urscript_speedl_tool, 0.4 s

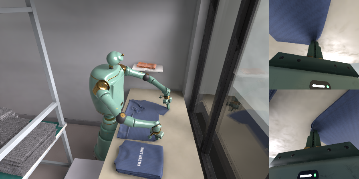R 211 1061 1064, 15 95 28, -81 -5 59, 2. L 400 1061 1540, 18 95 -25, 73 4 68, 2. Base. Camera 1877, 0 47 88, 100 -1 0

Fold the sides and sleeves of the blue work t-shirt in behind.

speedl(in_tool([-0.006, 0.017, -0.038, 0.08, 0.04, -0.06]), a=5) # right
rq_move(248) # right
speedl(in_tool([-0.006, -0.010, -0.061, -0.06, 0.09, 0.08]), a=5) # left
rq_move(250) # left
set_base([0.000, 0.000, 0.000])
